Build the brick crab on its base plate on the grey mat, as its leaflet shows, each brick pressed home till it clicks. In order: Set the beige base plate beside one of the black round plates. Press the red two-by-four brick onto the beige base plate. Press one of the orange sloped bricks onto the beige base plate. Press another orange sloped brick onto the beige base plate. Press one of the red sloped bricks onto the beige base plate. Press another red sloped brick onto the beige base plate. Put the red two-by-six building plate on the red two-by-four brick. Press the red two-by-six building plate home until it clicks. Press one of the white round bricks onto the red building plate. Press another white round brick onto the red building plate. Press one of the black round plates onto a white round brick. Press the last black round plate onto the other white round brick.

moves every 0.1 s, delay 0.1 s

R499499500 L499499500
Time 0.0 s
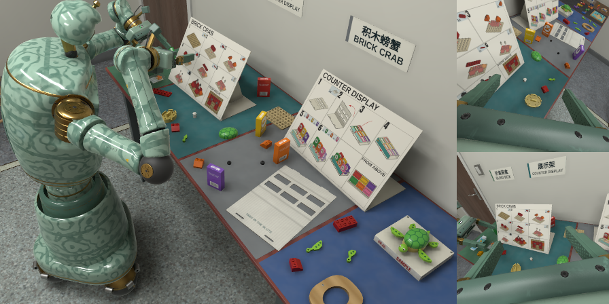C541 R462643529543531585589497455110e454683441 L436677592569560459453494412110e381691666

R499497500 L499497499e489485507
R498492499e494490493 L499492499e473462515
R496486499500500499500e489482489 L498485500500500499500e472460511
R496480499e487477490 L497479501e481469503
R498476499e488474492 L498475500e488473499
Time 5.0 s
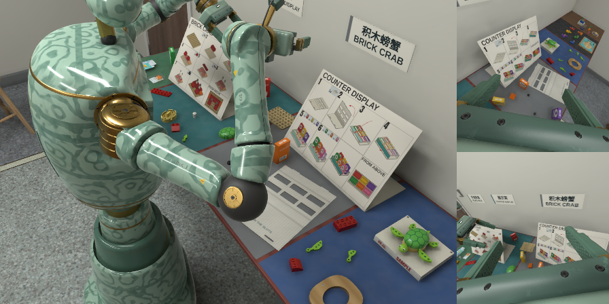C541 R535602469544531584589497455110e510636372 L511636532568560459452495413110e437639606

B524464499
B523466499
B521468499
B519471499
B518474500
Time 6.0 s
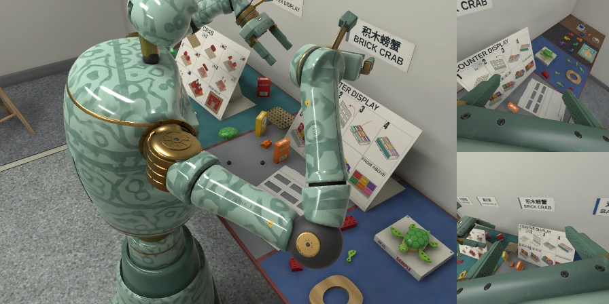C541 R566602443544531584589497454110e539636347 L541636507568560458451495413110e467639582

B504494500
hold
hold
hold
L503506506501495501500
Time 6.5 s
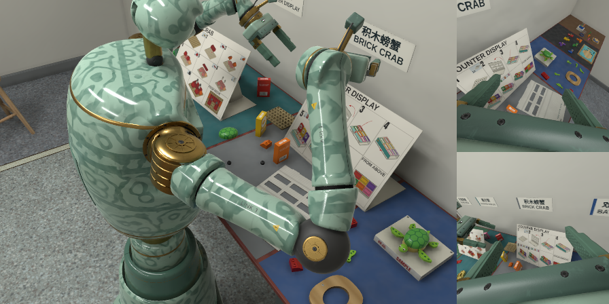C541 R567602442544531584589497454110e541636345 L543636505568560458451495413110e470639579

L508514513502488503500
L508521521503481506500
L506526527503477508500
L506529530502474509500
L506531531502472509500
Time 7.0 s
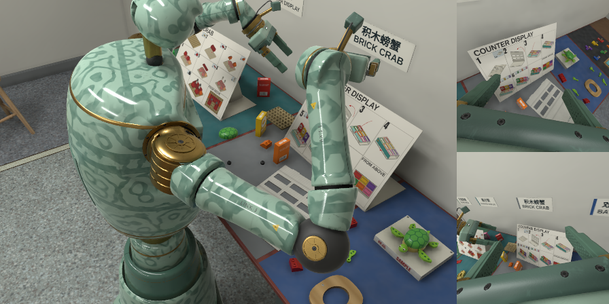C541 R567602442544531584589497454110e541636345 L547646515571568482480495402110e470638580

L505531531501471510500
L504531531500471510500
L504531531499472510500
L503531530498472510500
L503531529497471509500
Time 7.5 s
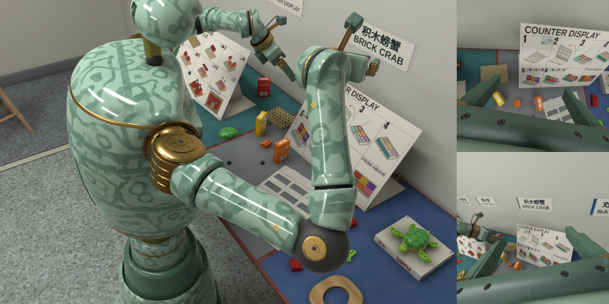C541 R567602442544531584589497454110e541636345 L549664533557581517534496406110e473638578

L503531528496471509500
L502531528495472508500
L502530527494472507500
L502530527493472507500
L502530526493472506500
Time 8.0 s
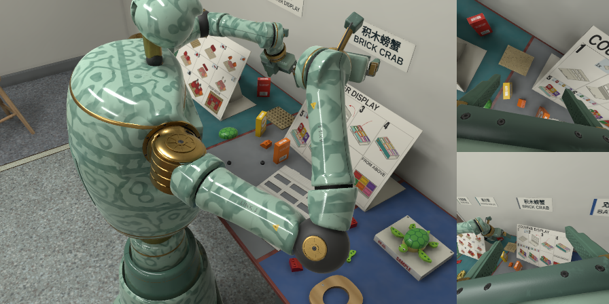C541 R567602442544531584589497454110e541636345 L551681548529590532579497438110e478639576

L503531524492472505500
L503531524491472504500
L503531522491472503500
L503532521491472502500
L504533519491472500500
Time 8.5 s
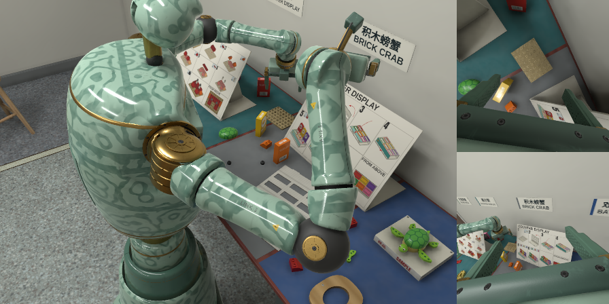C541 R567602442544531584589497454110e541636345 L553699562504597525599499489110e482644573

L504534518491472499500
L503535516490472498500
L504535514491473497500
L504533511492475496500
L503530508493478496500
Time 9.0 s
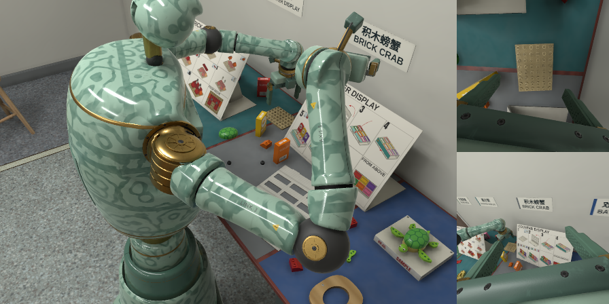C541 R568602442544531584589497454110e541636345 L555719571497600508591500541110e484652570

L502523505495483497500
L502515503497489497500
L501507501498494498500
hold
hold
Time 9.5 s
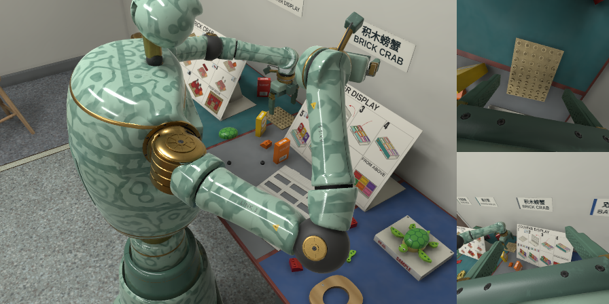C541 R568602442544531584589497454110e541636345 L556728573500600499579500562110e485657568

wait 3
L500499499
hold
hold
L499499500
hold
L498505501501501500500
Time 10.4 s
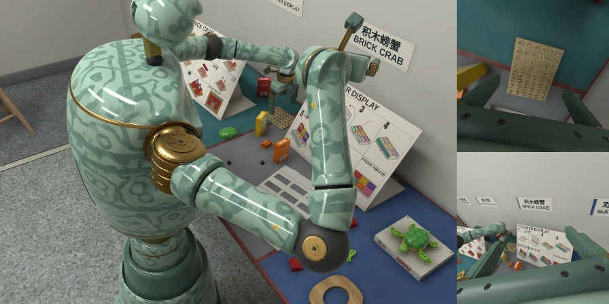C541 R568602442544531584589497454110e541636345 L556728573500600500579500561110e485657568

L497516502
L496524502501501500500
L497525501
L498520501500501500500
L499514500500501500500
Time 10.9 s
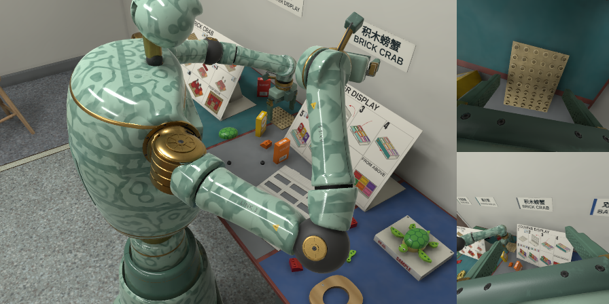C541 R568602442544531584589497454110e541636345 L554737573500600501580500560110e485661566

L500507500501501500500
L500502500
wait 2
L499500500500500500460
L499500500500500500460
L499500500500500500460
hold
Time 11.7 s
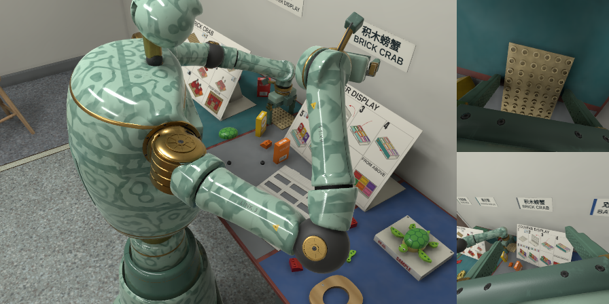C541 R568602442544531584589497454110e541636345 L554741574500600501581500559110e486663564

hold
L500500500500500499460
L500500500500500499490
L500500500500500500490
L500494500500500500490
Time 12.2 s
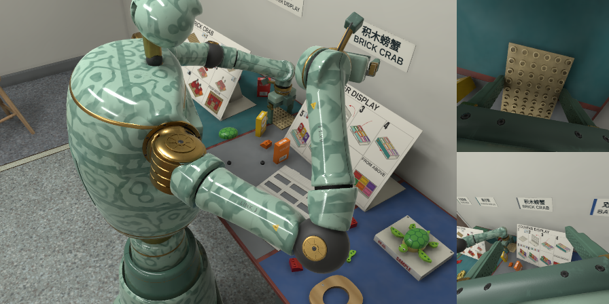C541 R567602442544531584589497454110e541636345 L554741574500600501581500559094e486663564

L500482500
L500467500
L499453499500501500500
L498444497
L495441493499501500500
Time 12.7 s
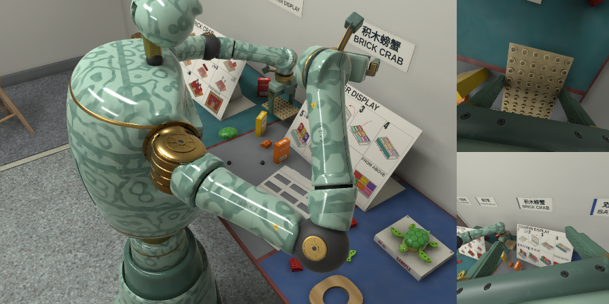C541 R568602442544531584589497454110e541636345 L554725573500600502581499558096e483657569

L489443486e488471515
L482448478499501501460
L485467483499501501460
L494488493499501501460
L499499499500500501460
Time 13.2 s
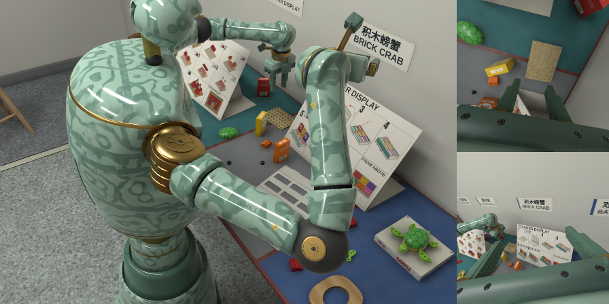C541 R567601442544531584589497454110e541636345 L548701566501600501582499557030e476644576

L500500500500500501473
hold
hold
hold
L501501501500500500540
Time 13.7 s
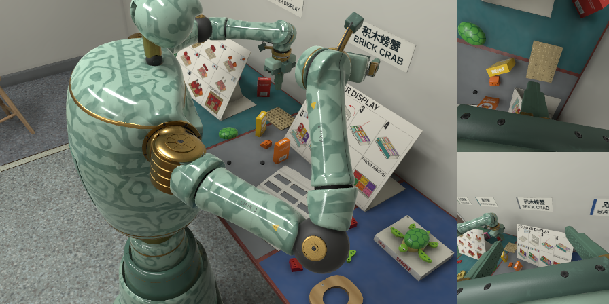C541 R567602442544531584589497454110e541636345 L548700566500600501582500557000e476644576

L504507505500500500540
L508516510500500500540
L511528514500499500540
L511539514500499499540
L507544510500500499530
